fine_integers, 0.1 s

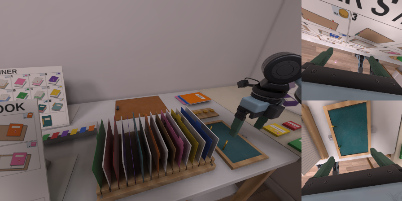R 416 -430 114, 0 0 -100, 0 -100 0, 110. L 451 345 182, 0 0 -100, 0 -100 0, 110. Base. Camera 244 -28 387, 83 -27 -49, -31 -95 0
41599,-42992,11426,31411,4,21,11000,45065,34466,18206,-31415,-7,-3,11000,0,0,0

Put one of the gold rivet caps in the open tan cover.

41599,-42992,11426,31411,4,21,7000,45065,34466,18206,-31415,-7,-3,11000,0,0,0
